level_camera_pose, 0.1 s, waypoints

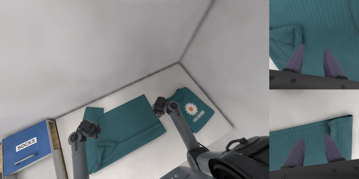R 182 902 195, 6 99 -12, 45 -14 -88, 44. L -273 896 47, 3 99 -13, 3 13 99, 44. Base. Head -27 65. Camera 1009, 0 91 42, 100 0 0
R546725299506599488545486412044 L432724262503599487503513599044 B500500500 E500500

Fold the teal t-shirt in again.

R546726299 L431726257502599489497511599044
